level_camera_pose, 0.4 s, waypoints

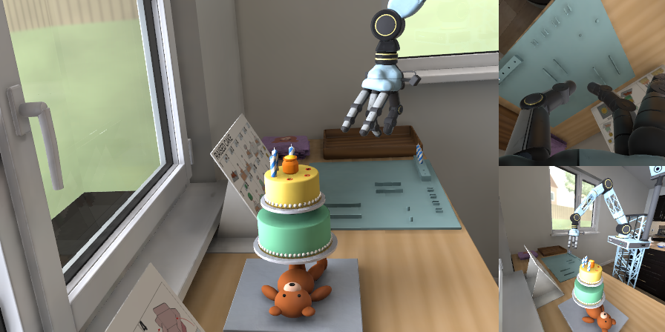R 340 388 1432, -7 100 -6, -76 -9 -64, 20, tips 0 -23 176, 30 122 159, 0 20 178, -30 124 157. Camera 1398, -3 31 95, 100 9 0
R585597608493600494424491436020t500500500i500500500m500500500r500500500

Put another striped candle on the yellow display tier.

R606608637491600498405491470020i500503497
